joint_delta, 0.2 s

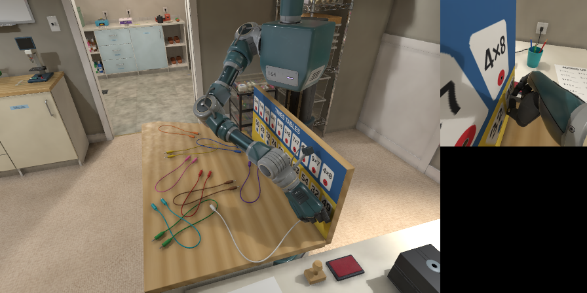R joints 54 -3 -94 79 -110 33 -150, 323 340 78, -49 31 -81, 52 86 1, 1, tips 18 35 107, 18 56 109, 7 45 63, -10 43 56, -22 41 51. Torso joints 766. Base. Camera 906 508 689, -58 -60 -55, -70 71 -4

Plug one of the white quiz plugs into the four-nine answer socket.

R501501501499501500500502t500499500i500501500m500499500r500500500l500500500 B500500500
